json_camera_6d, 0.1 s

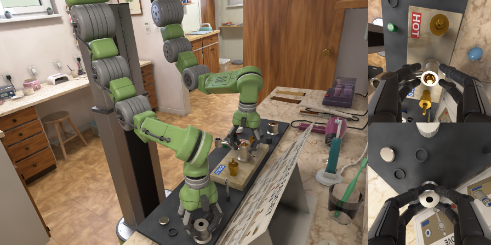R 47 277 656, 10 89 44, 94 -22 24, 19, tips 19 -17 146, 18 18 145, -18 17 146, -18 -18 146. L 224 87 906, 5 89 46, 89 17 -42, 35, tips 18 26 146, 18 -25 146, -18 -27 146, -18 28 146. Base. Camera 593, -10 -90 -43
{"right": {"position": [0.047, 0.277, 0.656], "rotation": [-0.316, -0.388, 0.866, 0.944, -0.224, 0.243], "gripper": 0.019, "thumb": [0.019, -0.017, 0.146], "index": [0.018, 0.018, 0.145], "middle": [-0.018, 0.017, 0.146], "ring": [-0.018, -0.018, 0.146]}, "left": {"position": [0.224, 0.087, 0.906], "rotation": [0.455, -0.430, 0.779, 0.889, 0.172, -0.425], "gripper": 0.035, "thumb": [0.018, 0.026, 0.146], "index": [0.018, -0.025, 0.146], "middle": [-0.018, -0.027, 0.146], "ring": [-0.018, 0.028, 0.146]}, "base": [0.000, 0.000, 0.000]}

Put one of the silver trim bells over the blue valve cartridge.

{"right": {"position": [0.047, 0.280, 0.658], "rotation": [-0.317, -0.392, 0.864, 0.944, -0.224, 0.244], "gripper": 0.004, "thumb": [0.019, 0.000, 0.139], "index": [0.018, -0.004, 0.136], "middle": [-0.018, -0.006, 0.136], "ring": [-0.018, 0.006, 0.136]}, "left": {"position": [0.224, 0.087, 0.905], "rotation": [0.456, -0.431, 0.779, 0.889, 0.172, -0.425], "gripper": 0.036, "thumb": [0.018, 0.026, 0.146], "index": [0.018, -0.026, 0.147], "middle": [-0.018, -0.026, 0.147], "ring": [-0.018, 0.027, 0.147]}, "base": [0.000, 0.000, 0.000]}
